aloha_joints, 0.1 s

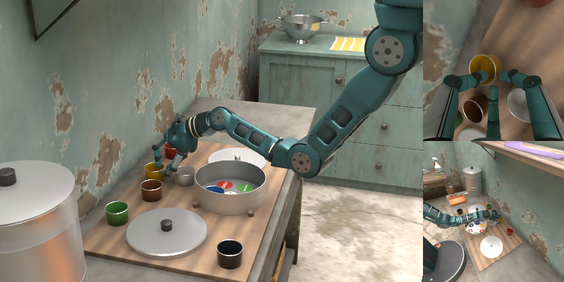R joints 2 24 80 33 -40 146, 679 44 60, 47 17 -87, -82 -29 -50, 23, tips 0 -20 152, 17 10 153, -17 10 152. Torso joints 620. Base. Camera -213 1035 758, 53 -73 -42, -81 -59 -1
[0.036, 0.420, 1.389, 0.573, -0.700, 2.549, 0.15, 0.000, -0.020, 0.152, 0.017, 0.010, 0.153, -0.017, 0.010, 0.152, 0.620, 0.000, 0.000, 0.000]

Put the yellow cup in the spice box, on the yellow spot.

[0.035, 0.417, 1.363, 0.592, -0.676, 2.524, 0.15, 0.000, -0.020, 0.152, 0.017, 0.010, 0.153, -0.017, 0.010, 0.152, 0.620, 0.000, 0.000, 0.000]
